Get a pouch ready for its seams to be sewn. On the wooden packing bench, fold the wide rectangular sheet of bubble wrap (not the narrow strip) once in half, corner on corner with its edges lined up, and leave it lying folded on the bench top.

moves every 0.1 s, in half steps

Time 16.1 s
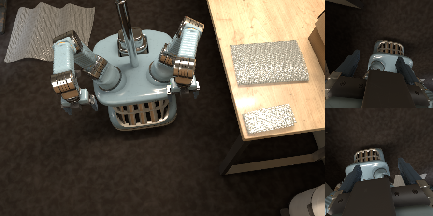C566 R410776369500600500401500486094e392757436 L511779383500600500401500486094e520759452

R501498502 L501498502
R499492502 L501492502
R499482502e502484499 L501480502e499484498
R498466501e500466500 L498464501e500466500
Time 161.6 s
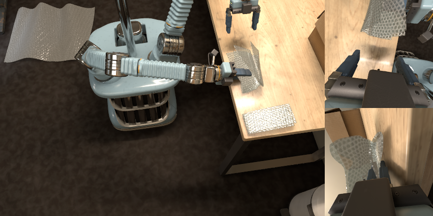C566 R578764401595528513473596495009e444758412 L570746441505591460401500487094e522739511

L534488494502500499460
L555484488504500499461
L566482484504500501460
L569484473504500501461
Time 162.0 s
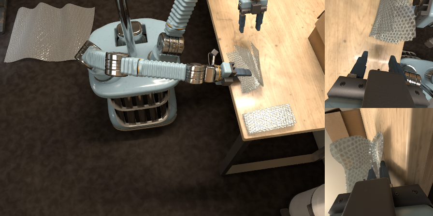C566 R578764401595528513473596495009e444758412 L579744438505592462401500487048e527737502

L564486462506498500460
L547492448506498500467
L529496437508500500500
L508500437508500500500
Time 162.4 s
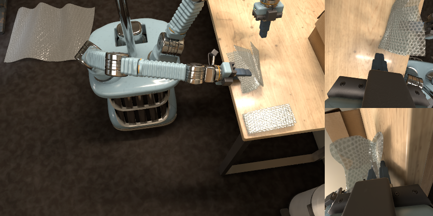C566 R578764401595528513473596495009e444758412 L590743429504594466401499486000e532734483

L489504443508500500500
L470512463
L454522480504500499500
L448530495504500499500
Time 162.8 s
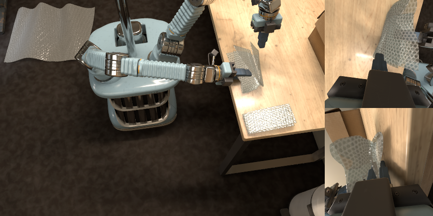C566 R578764401595528513473596495009e444758412 L585746420504595470401500486000e532733481

L453538495504500501500
L459546496504500501500
L468548497504500501500
L475544499504500501500
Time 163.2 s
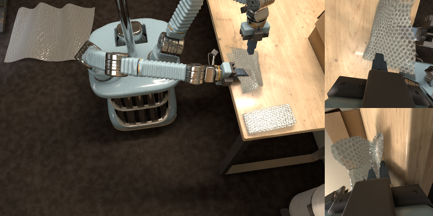C566 R578764401595528513473596495009e444758412 L577755419504596474401500486000e530734490

L484536501505500503500
L490530501504500501500
L494524502504500501500
L496514501
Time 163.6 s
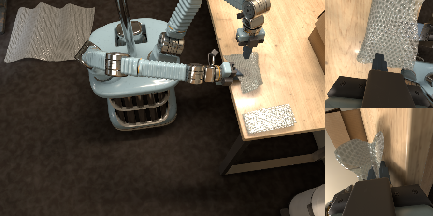C566 R578764401595528513473596495009e444758412 L576761419503597476401500486000e530735493

L498506501
hold
hold
hold
L505500503
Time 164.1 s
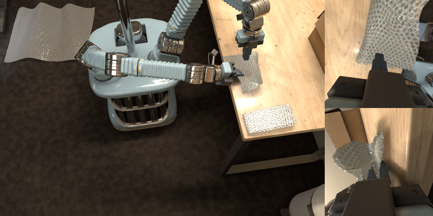C566 R578764401595528513473596495009e444758412 L576763419503597477401500486000e530735493

L512502505
L520502504502500499500
L525500505
L529502506
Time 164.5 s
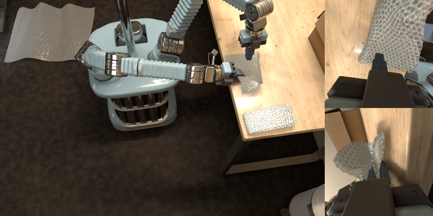C566 R578764401595528513473596495009e444758412 L578764419503597478401500486000e530735491

L529502506
L527502507
L526502505
L525502505
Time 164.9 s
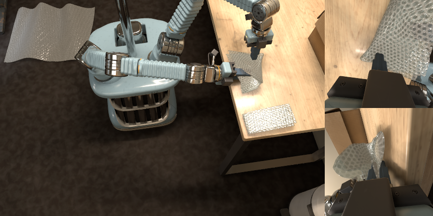C566 R578764401595528513473596495009e444758412 L584765420503598478401500486000e531734488

L522500504
L516500504
L509500502
L504498501
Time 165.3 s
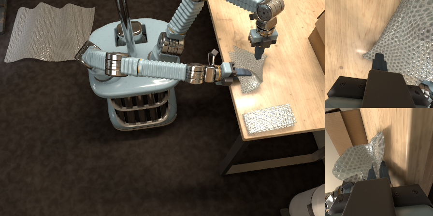C566 R578764401595528513473596495009e444758412 L588765421503598478401500486000e532734486

L501498502
hold
hold
hold
L498500501
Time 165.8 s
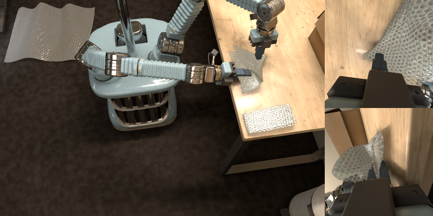C566 R578764401595528513473596495009e444758412 L589765421503598478401500486000e532734485

L496502501
L496504501
hold
L498502501
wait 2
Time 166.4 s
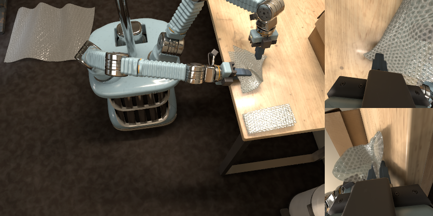C566 R578764401595528513473596495009e444758412 L589766421503597478401500486000e532734486

L498492501
L500480500
L504458499
L510440499
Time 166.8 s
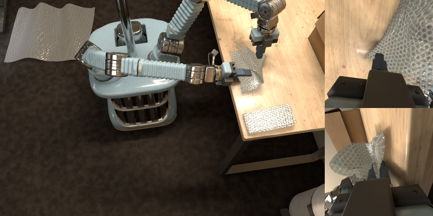C566 R578764401595528513473596495009e444758412 L589764421503598478401500486000e532734483

L520432496
L525436494
L523446493
L516460497
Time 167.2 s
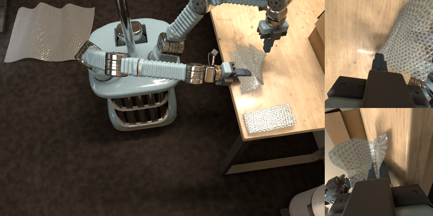C566 R578764401595528513473596495009e444758412 L594751420503598478401500486000e534734469

L508478500
hold
hold
L496496501
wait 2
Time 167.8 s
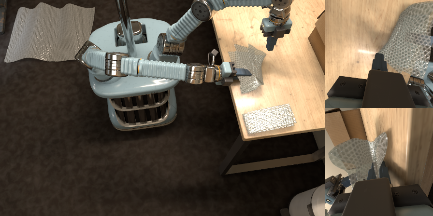C566 R578764401595528513473596495009e444758412 L595748419503598478401500486000e535735464

hold
L494500493498500501500
L487504485
L480510475
L475512472498500499500
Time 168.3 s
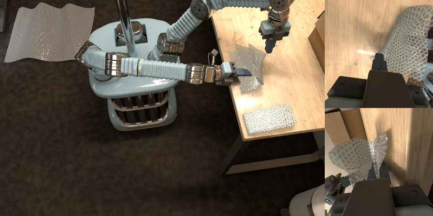C566 R578764401595528513473596495009e444758412 L594749416503597477401500486000e534735466

L469512474
L463512480
L461512487
L458514492
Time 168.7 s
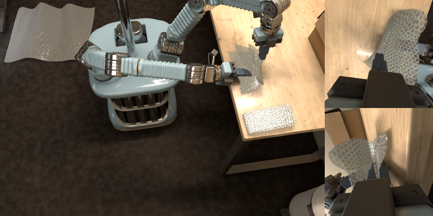C566 R578764401595528513473596495009e444758412 L587753412503597477401500486000e532733472

L459516496
L460520497
L468526499
L474530497
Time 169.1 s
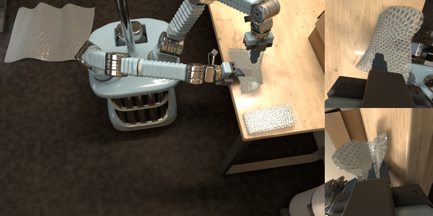C566 R578764401595528513473596495009e444758412 L581757411503597476401500486000e532734481

L483528499
L492522502
L497512503
hold
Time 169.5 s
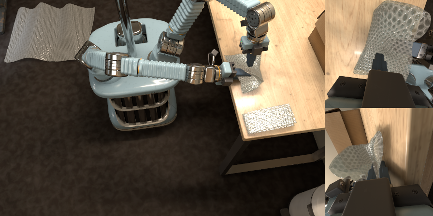C566 R578764401595528513472596495009e444758412 L578762411503597476401500486000e532734485

hold
hold
L504498501
L511498503
L520498504
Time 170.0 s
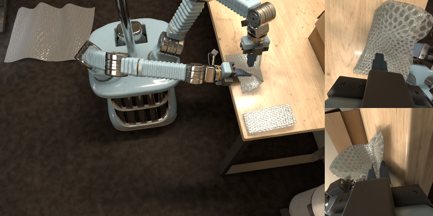C566 R578764401595528513473596495009e444758412 L579763411503597476401500486000e532734484

L525498505
L526498505
L527500507
L529500506
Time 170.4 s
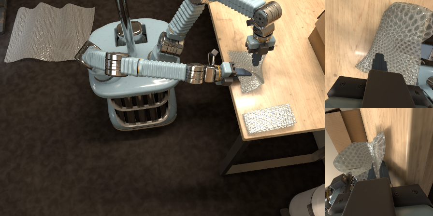C566 R578764401595528513473596495009e444758412 L585763411503597476401500486000e532734481

L529502506
L529502506
L529504506
L529502506
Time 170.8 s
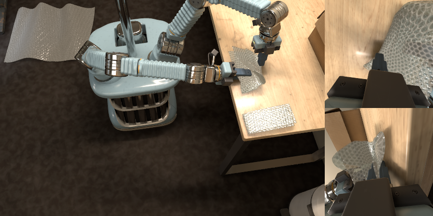C566 R578764401595528513473596495009e444758412 L591764412503597476401500486000e533734477

L526502505
L522500504
L516500504
L507498502
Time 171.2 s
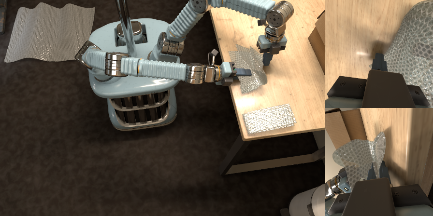C566 R578764401595528513473596495009e444758412 L596765413503597476401500486000e533734472

hold
hold
hold
L504488499498500499500
L509476495496500499500
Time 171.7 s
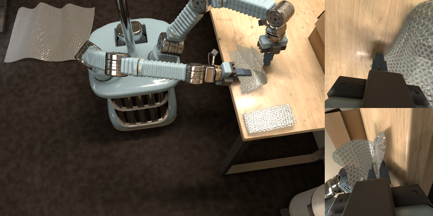C566 R578764401595528513473596495009e444758412 L597764413503597476401500486000e534734472

L515464487491500498500
L515456479487500498500
L514456469482500497500
L509460462478500496500
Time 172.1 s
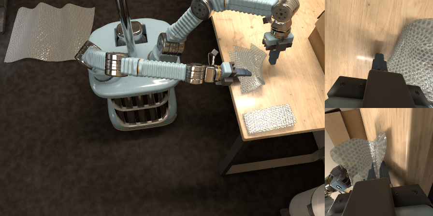C566 R578764401595528513473596495009e444758412 L600757409504595468401500486000e535735465

L508464456476500497500
L505466453476500497500
L499476448478500496500
L495484447478500496500
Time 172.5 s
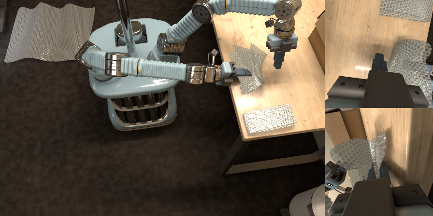C566 R578764401595528513473596495009e444758412 L601752401506590456401500486000e536736462

L493490456482500497500
L493492469487500498500
L495494483
hold
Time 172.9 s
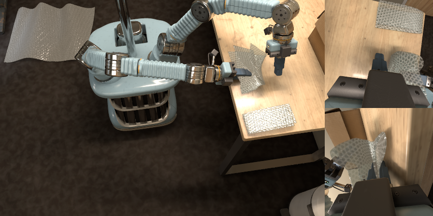C566 R578764401595528513473596495009e444758412 L600751392507584447401500486000e535735463

hold
hold
L497484503496500499511
L497468503492500500531
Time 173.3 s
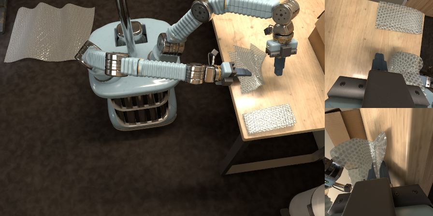C566 R578764401595528513473596495009e444758412 L600750392508584446401500486005e535735463

L494450502489500499500
L487444500489500497539
L474446495491500498500
L460456493494500500533
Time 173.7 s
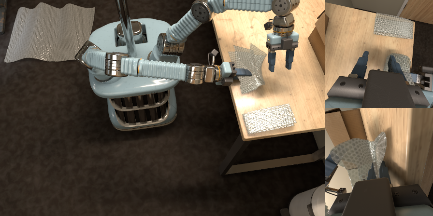C566 R578764401595528513473596495009e444758412 L598741392508580440401500486058e535735463

L451470490
L445482489502500499515
L445500489506500500500
L448516493508502500500
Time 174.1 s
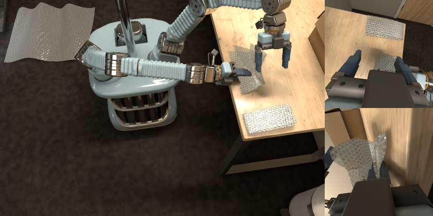C566 R578764401595528513473596495009e444758412 L590737390508580440401500486087e532734468

L463534496509500502500
L479548500513500502500
L492556500516500504500
L496556501515500502500
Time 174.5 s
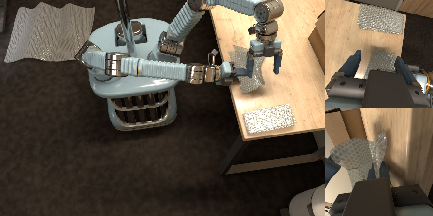C566 R578764401595528513473596495009e444758412 L584746388507585447401500486087e532733472

L498546501513500502500
L499532502509500502500
L498516501
L497504503502500499500
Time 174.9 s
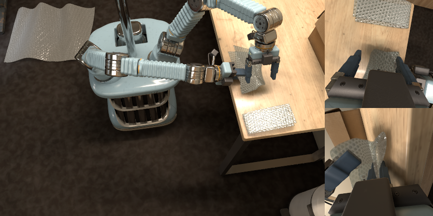C566 R578764401595528513473596495009e444758412 L584754388506588453401500486087e532733472

hold
hold
hold
L502496501500500500460
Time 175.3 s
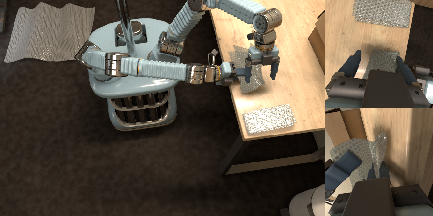C566 R578764401595528513473596495009e444758412 L584754388506588454401500486087e532733472

L505496503500500500460
L507496502500500500460
L505496503500500500460
L502496501500500500460
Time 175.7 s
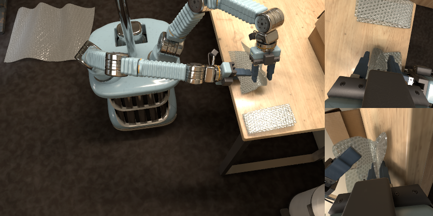C566 R578764401595528513473596495009e444758412 L585754388506588454401500486047e532733471

L501496502500500500460
L499496502500500500460
L499496502499500498460
L499496502499500498460
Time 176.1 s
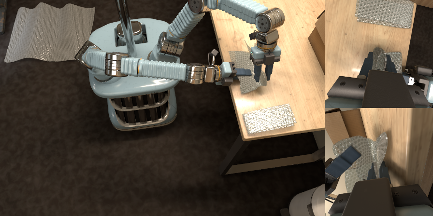C566 R578764401595528513473596495009e444758412 L586754389507588454401500486023e532733470

L498496501500500500490
L496496501500500500492
L496498501500500500492
L497496503500500500493
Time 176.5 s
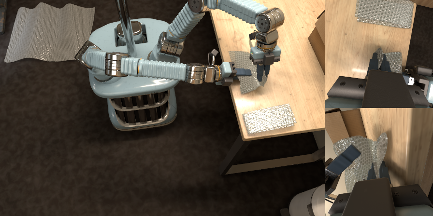C566 R578764401595528513473596495009e444758412 L586754389507588454401500486009e532733471

L498496501500500500495
hold
hold
hold
R490494501501500496500 L503496503
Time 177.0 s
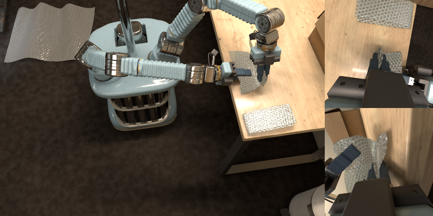C566 R578764401595528513473596495009e444758412 L586754388506588454401500486008e532733470

R483490499502500493500 L507496504
R477488499503500491500 L509496503
R477486501501500489500 L509496503
R479488498501500489500 L509496503
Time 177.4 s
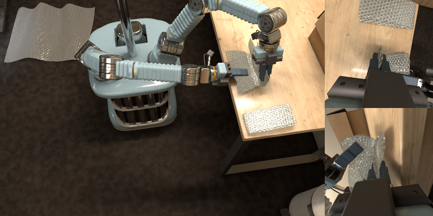C566 R574762401597522513478598496009e439757408 L588754389506588454401500486008e532733469

R479488498501500489500 L509496503
R479488498501500489500 L511498503
R477486501501500489500 L511496503
R479488500501498489500 L511496503
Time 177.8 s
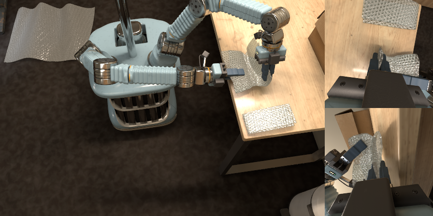C566 R570760400598515513486599497009e434757404 L591754389506588454401500486008e533734467

R479488500502498491500 L509496503
R485492498502500493500
hold
L499496502
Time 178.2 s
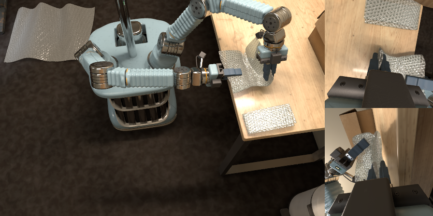C566 R568760400599511513489599498009e430759400 L592754389506588454401500486008e533734465

hold
hold
R491496498501500498500
R482494495500500494500
R476494490500500492500
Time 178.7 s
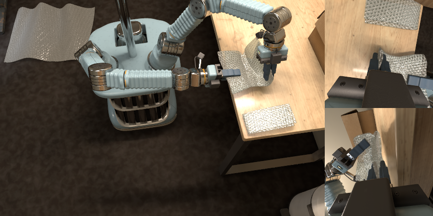C566 R566759399599509513492600498009e429760399 L592754389506588454401500486008e533734465

R475494493500498492500
R477494494502498491500
R477492492502500491500
R477494492502500491500
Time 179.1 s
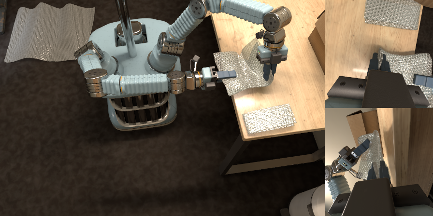C566 R562759397599503514497600498009e424763394 L592754389506588454401500486008e533734465

R477494492502500493500
R484496494501500496500
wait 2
R499496502
hold
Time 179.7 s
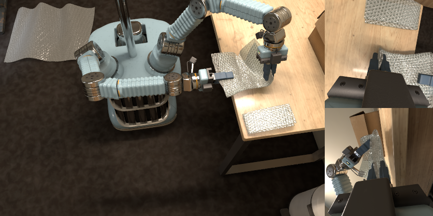C566 R560759396599501514499600499009e422766391 L592754389506588454401500486008e533734465

hold
L501496502
L506498505
L508500506
L510498505
